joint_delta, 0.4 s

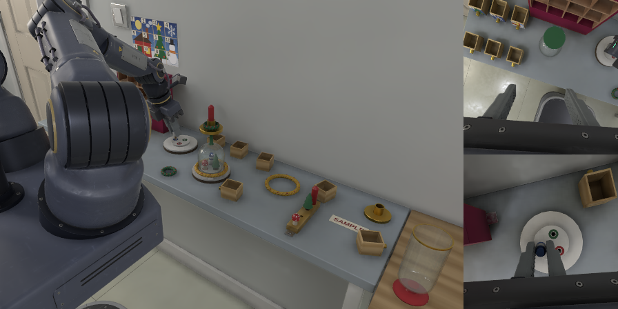R joints -65 96 -57 65 47 41 27, 542 146 51, 34 -5 -94, -14 -99 0, 16. L joints -5 1 -22 124 -29 37 14, 369 346 258, 26 6 -96, 23 -97 0, 72. Torso joints 507. Base. Camera -190 -594 556, 71 50 -50, 59 -81 3

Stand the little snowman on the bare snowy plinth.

R507515506491502489504496 L500501500500501500499500 B500500500
